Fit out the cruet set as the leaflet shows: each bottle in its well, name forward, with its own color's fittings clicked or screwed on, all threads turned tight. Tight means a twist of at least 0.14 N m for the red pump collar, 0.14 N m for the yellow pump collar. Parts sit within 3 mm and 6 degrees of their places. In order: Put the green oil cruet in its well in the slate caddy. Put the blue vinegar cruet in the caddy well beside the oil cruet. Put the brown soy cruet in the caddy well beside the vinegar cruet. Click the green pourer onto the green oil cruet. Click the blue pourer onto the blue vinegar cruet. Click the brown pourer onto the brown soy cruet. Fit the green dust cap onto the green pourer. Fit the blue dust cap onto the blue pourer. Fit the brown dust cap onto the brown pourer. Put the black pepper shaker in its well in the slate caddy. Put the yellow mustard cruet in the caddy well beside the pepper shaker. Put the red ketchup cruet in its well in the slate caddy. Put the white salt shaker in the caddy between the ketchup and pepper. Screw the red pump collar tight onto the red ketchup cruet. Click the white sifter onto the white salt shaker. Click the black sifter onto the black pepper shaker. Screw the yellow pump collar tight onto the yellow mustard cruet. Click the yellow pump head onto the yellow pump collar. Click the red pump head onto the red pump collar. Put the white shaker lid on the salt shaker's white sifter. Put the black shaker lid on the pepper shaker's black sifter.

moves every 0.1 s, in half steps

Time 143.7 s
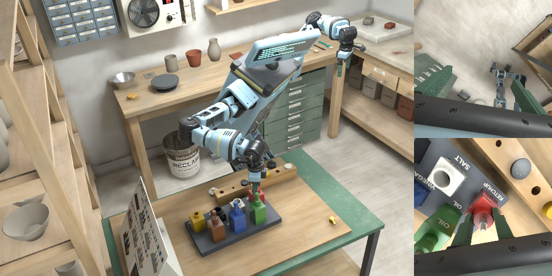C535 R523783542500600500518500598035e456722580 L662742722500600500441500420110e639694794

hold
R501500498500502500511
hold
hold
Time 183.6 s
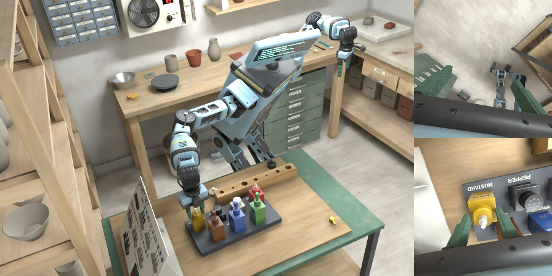C535 R459781512500600501590499545046e450718587 L662742721500600500441500420110e639695794

R520420502500488500500
R543418502502476501500
R576438503504458501500
R603462502506442502500e525516472
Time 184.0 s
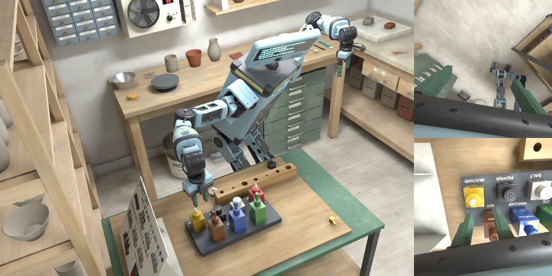C535 R468764512500600502580499560036e452715586 L662742722500600500441500420110e639694794

R616474501505432504500e532530461
R613476503503434503500e537538456
R584482503501452502500
R553490502502468501500
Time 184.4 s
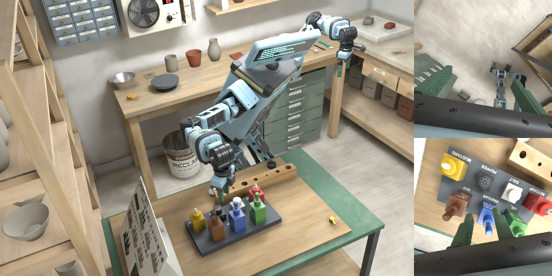C535 R491759513496600502546500589036e459722578 L662742721500600500441500420110e639695794

R539492502502476501500
R539494502502478501500
R541494501501478502500
R537494500501478502500e527528478
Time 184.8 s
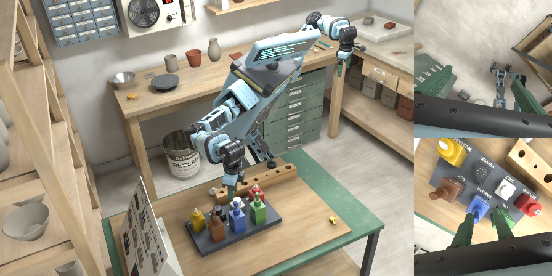C535 R499757513494600502530500595036e464728573 L662742721500600500441500420110e639695794

R518498501502486501500e510498494 Le498496499
R506498500500492500500e496464505
R515496500500490500500e497444510
R528490497498488499500e508444502
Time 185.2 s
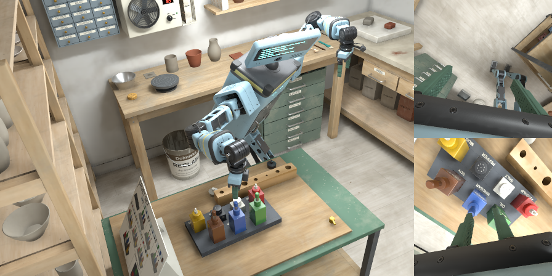C535 R502756513493600502522499598036e465724573 L661742721500600500441500420110e638694794

R527496499500490500500e510462501
R519498499500492500500
R513500499500492500500
R513500499500492500500
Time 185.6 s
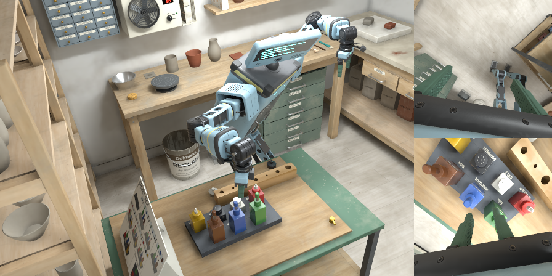C535 R507756513493600502515499599036e467718573 L662742721500600500441500420110e638694794

R513500499500492500500
R515498500500492500500e508478500
R515498500500492500500
R513498499500492500500
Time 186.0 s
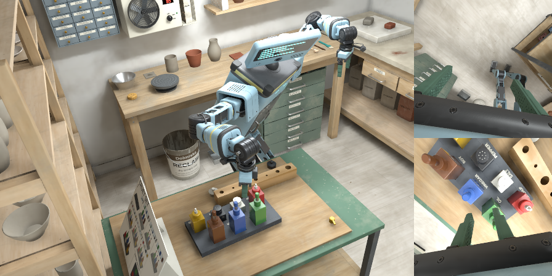C535 R510756513492600501508499600036e468714573 L662742721500600500441500420110e638694794

R513500499500492500500
R515500500499492502500e508482502
R515498500500492500500e510480501
R515496500500492500500e510482501
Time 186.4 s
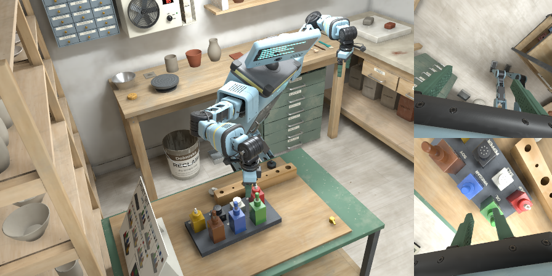C535 R513756513492600501502499600036e470710573 L662742721500600500441500420110e638694794

R516500500500490500500e511484499
R548506499499472502500
R590514498499448504500
R616524501499434504500
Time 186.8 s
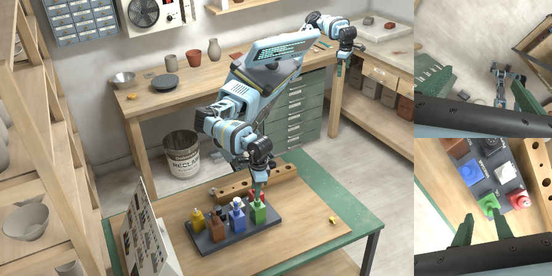C535 R523757513490599499481499598036e478705571 L661742721500600500441500420110e638694794

R620530500499432504500e581480479
R616538499497434503500
R614544501497434503500
R612548500496436501500
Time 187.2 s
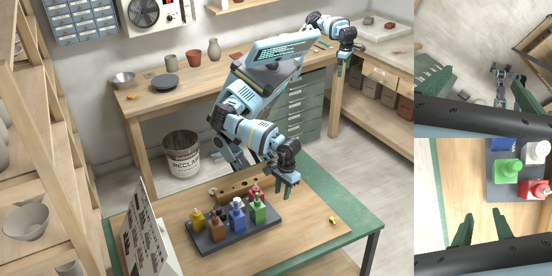C535 R548765513488599492436499577036e496701567 L662742721500600500441500420110e638694794

R608554499496438501500
R608558499496438501500
R608560499496438501500
R606560500496440499500
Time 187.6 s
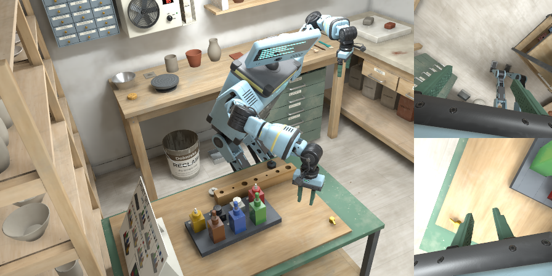C535 R571777513492599485409499541036e515704564 L662742721500600500441500420110e638694794

R606560500496440499500
R602560499494442498500
R598560500494446498500
R569558498496460499500
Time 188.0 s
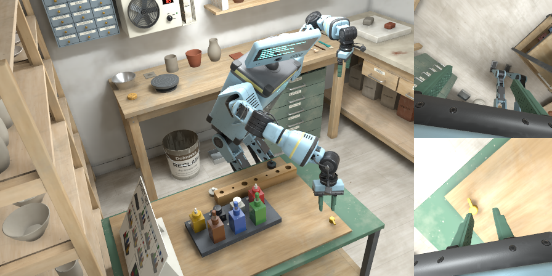C535 R593790514500598481400500500036e532713564 L662742721500600500441500420110e638694794

R538552498498478499500
R515534498498490499500
R504512499
hold
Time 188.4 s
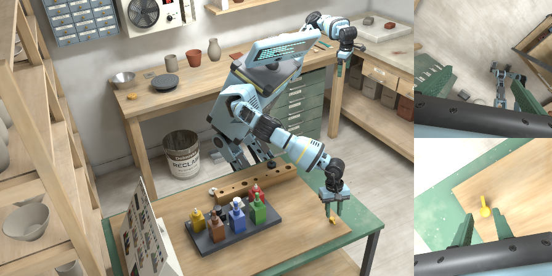C535 R599798514502598480401499489036e537718564 L662742721500600500441500420110e638694794

hold
hold
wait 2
R498498499
hold
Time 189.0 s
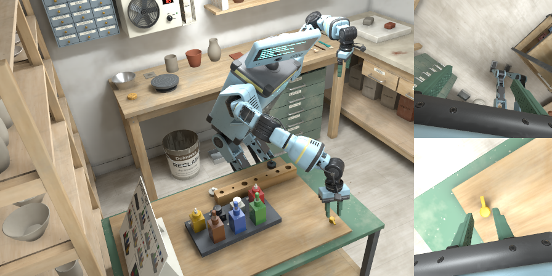C535 R598798514502598480401500489036e537718564 L662742721500600500441500420110e638694794

hold
hold
R497516495500504500500
R494530492498506499500
R496534493
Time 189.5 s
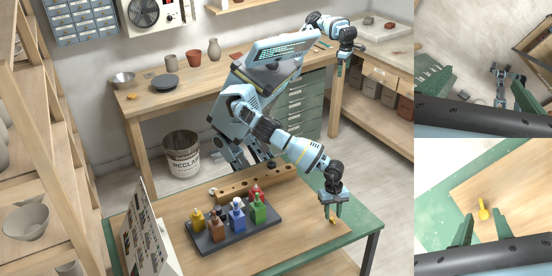C535 R598801513502598479400500491036e537720564 L662742722500600500441500420110e638694794

R499530498500500500464
R500518500
hold
hold
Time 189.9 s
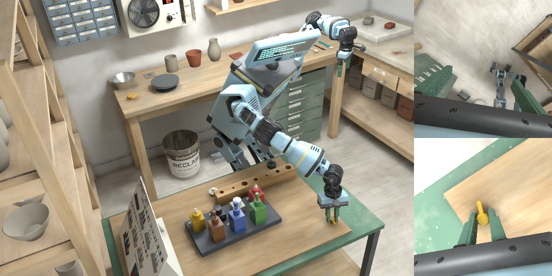C535 R597805513502598479400500491021e538722564 L662742721500600500441500420110e638694794

R500494500
R500470500
R498444499
R492426500500506500500
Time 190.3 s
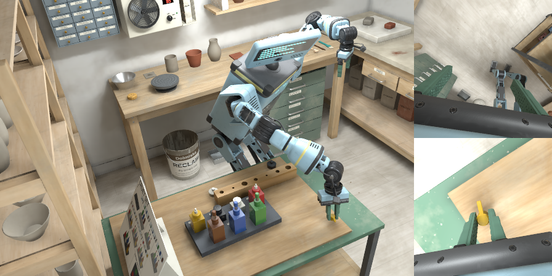C535 R597799512502598479400500491021e536719564 L662742721500600500441500420110e638694794

R479422500500514500500
R446426500500530500500
R413434499500546500500
R397438498502556501500
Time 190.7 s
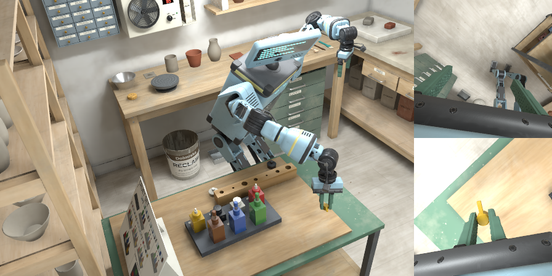C535 R586783512498598479401500512021e525708564 L662742722500600500441500420110e638694794

R392440499502562501500
R390442499500564500500
R390444500500562500500
R390446500502562501500
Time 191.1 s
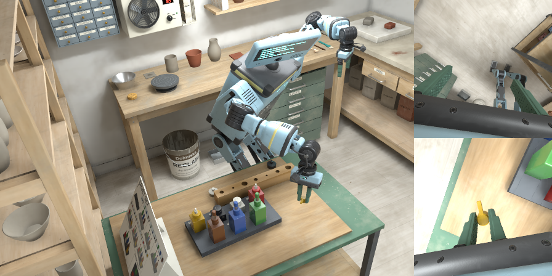C535 R563770512489598482417501555021e507701565 L662742722500600500441500420110e638694794

R388448500501564502500
R385450501501566502500
R385454501502566501500
R384460501502566501500
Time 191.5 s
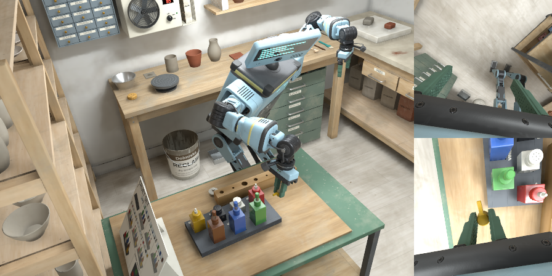C535 R539759512483598490451501587021e491700569 L662742722500600500441500420110e638694794

R381466502499568502500
R379474502499570502500
R379480502501570502500
R379492502501570502500
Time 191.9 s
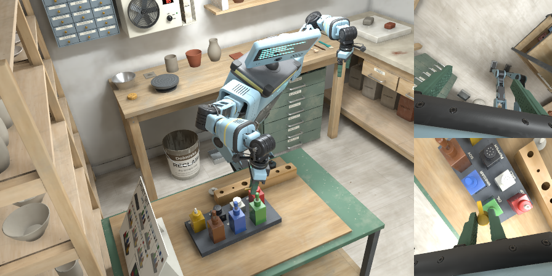C535 R514753512480598500500500600021e476704572 L662742722500600500441500420110e638694794

R379504502501570502500e446534516
R377514501501572502500e449534519
R379520502501572502500e455530521
R383526503501568502500e467502522
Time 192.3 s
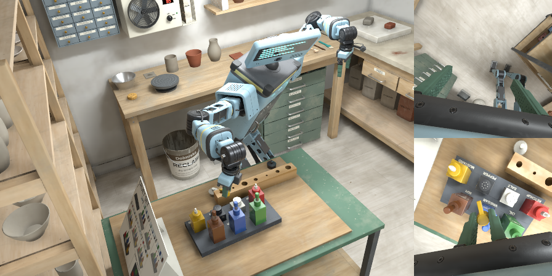C535 R489756512483598510550500586021e465712576 L662742721500600500441500420110e638694794

R384530501499568502500e478474525
R386530499499566502500e486482519
R394534500499562502500e489504509
R425538500498544501500
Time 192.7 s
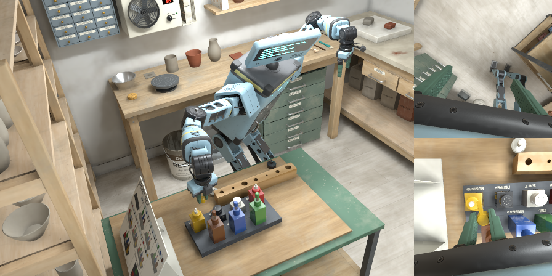C535 R465763513490598518585499552021e461710579 L662742722500600500441500420110e638694794

R456540500499526502500
R482526499
hold
hold
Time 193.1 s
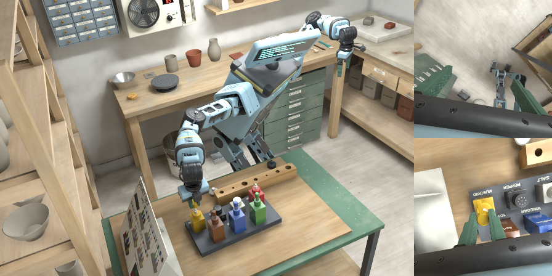C535 R459769512491598519591500542021e460712579 L662742721500600500441500420110e638694794

hold
hold
R500500500
R500504500
R499512502499500498500
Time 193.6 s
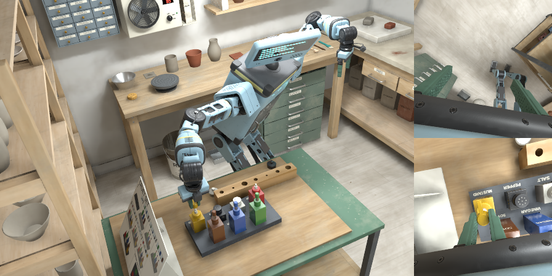C535 R459769512491598519591500542021e460712579 L662742721500600500441500420110e638694794

R499518502
R498518501
R500518500
R501522498
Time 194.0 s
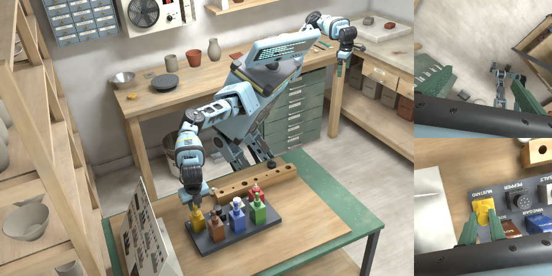C535 R459773513492598519591499542021e460713579 L662742722500600500441500420110e638694794

R500524500
R500528500
R501528498
hold
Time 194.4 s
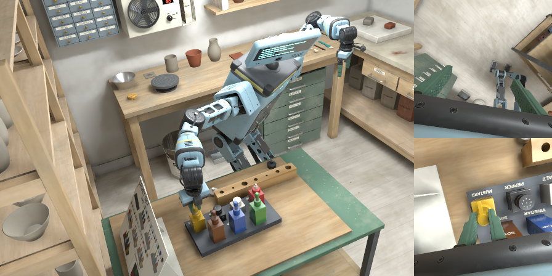C535 R459775513492598518591500542021e459714579 L662742722500600500441500420110e638694794

hold
R501504498
R500492500
R500488500
hold
